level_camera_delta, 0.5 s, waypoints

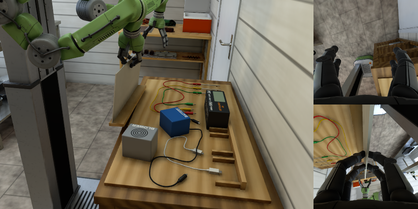R -92 313 1024, -7 84 53, -98 -16 12, 0, tips 19 -6 147, 18 7 146, -18 7 147, -18 -6 146. L -3 367 1619, -12 98 15, 91 17 -37, 126, tips 18 74 147, 18 -74 147, -18 -74 147, -18 74 147. Base. Camera 535, 1 44 90, 100 -3 0

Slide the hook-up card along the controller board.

R555501675500500500500t500521488i500473483m500469481r500525485 L500500500500500500500 B500500500
